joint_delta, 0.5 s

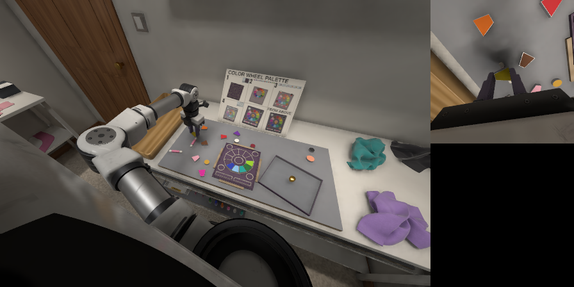R joints -84 99 99 87 81 82 7, 669 381 834, 0 1 -100, -14 -99 -1, 32. Torso joints 572. Base. Camera 239 36 1360, 59 30 -75, 46 -89 0

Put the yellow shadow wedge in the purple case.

R534546490679478479091494
